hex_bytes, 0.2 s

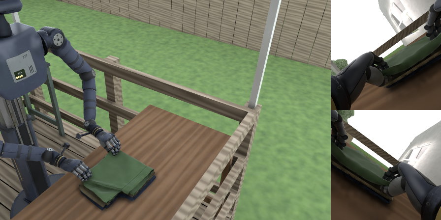R -371 1169 1036, 62 74 -24, 67 -67 -31, 18, tips 15 30 124, 21 63 125, 4 63 125, -13 63 121, -28 65 109. L -267 1169 1196, 49 74 -47, -56 68 48, 17, tips 15 -32 124, 21 -63 125, 4 -63 126, -12 -63 121, -28 -65 109. Base. Camera 1224, 1 59 81, 100 -2 0

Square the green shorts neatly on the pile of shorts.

7FE8067FF800800800C7480A8198038008008008008008008008008008008008008037FB7F3800800800C1880180C7FA800800800800800800800800800800800800800800800
